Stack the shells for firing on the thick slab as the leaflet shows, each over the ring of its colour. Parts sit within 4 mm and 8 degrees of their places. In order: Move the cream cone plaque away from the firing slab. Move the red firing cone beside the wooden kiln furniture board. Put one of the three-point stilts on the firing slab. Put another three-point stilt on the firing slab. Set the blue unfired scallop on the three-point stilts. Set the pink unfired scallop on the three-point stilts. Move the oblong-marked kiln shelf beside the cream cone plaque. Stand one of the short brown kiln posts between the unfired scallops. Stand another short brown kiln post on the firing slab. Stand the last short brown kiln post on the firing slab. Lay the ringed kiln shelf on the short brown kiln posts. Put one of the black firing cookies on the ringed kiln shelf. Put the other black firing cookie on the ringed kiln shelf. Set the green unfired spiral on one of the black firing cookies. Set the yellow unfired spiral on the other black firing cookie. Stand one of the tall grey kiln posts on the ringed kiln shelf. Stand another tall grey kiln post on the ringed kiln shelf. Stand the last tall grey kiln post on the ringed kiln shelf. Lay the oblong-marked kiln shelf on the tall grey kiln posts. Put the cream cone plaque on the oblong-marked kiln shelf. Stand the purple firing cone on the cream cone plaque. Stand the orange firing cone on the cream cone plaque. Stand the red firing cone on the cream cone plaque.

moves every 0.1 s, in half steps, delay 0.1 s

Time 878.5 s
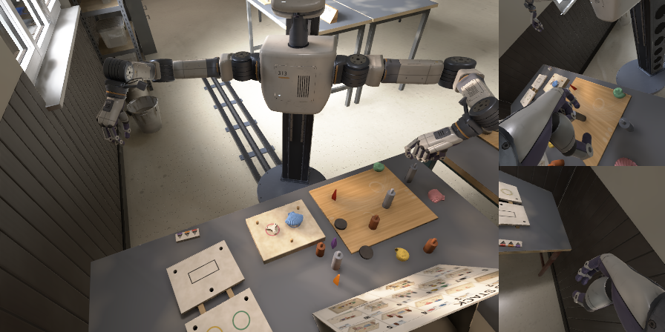C545 R379649443500600500456500410018t515530624i524563625m507564625r490541566l478539560e397637538 L630677420500600500598500481035t515487611i515419612m506457574r490460566l479461560e674638488

L568584481500530500500
L568584481500530500500
L563584483499528498500
L553578486499520498500
L535564490499512498500
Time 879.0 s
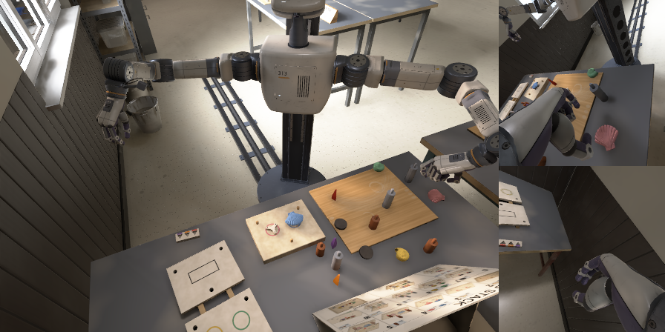C545 R379649443500600500456500410018t515530624i524563625m507564625r490541566l478539560e397637538 L647698415499600500591501458035t515488611i515419612m506457574r490460566l479461560e671642480

L520548495
L508526498
hold
hold
hold
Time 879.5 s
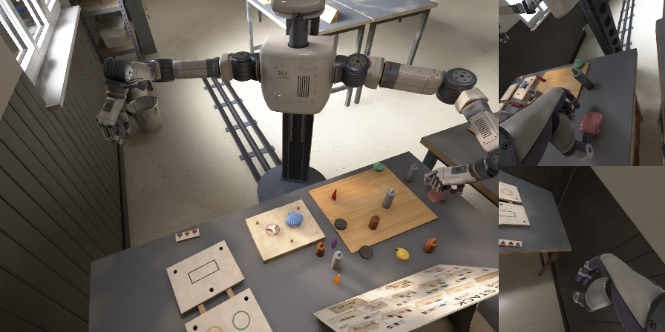C545 R379649443500600500456500410018t515530624i524563625m507564625r490541566l478539560e397637538 L652709414500600500588500453035t515488611i515419612m506457574r490460566l479461560e670644477

hold
hold
L497500499
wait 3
L500512500
L502524499500502500500
